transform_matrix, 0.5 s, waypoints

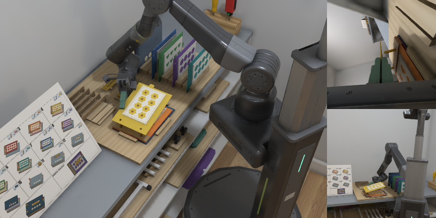R 307 431 879, -82 53 -20, 11 -20 -97, 1. Base. Camera -764 841 1961, 63 -35 -69, -49 -87 -1
matrix: 0.560 0.113 -0.821 0.307 0.822 -0.197 0.534 0.431 -0.101 -0.974 -0.203 0.879; gripper: 0.001
base: 0.000 0.000 0.000

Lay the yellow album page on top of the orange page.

matrix: 0.560 0.115 -0.820 0.306 0.821 -0.210 0.531 0.430 -0.111 -0.971 -0.212 0.867; gripper: 0.000
